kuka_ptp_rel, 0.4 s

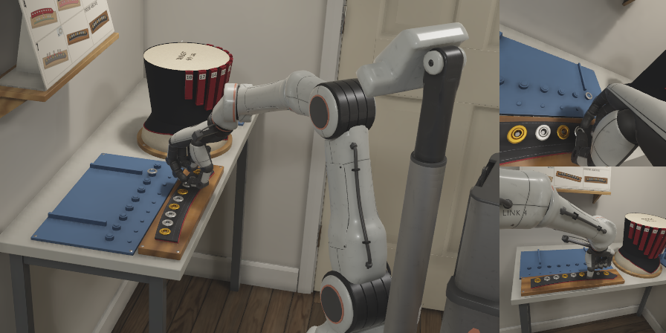R joints 35 13 102 12 36 -43, 622 -315 18, 0 0 -100, 96 -27 0, 1, tips 25 49 153, 26 82 155, 9 62 102, -14 58 91, -30 56 82. Torso joints 279. Base. Camera -259 1199 955, 38 -81 -45, -89 -45 6

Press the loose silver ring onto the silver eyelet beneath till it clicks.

PTP_REL {A1 0.00, A2 1.02, A3 0.86, A4 1.72, A5 -1.95, A6 -0.86}
GRIP(0.6)
SET_index({index_x 0.2, index_y 0.2, index_z 0.9})
SET_middle({middle_x -0.2, middle_y -0.2, middle_z -4.0})
SET_ring({ring_x -0.2, ring_y 0.2, ring_z -4.0})
SET_little({little_x -0.5, little_y -0.1, little_z -2.4})
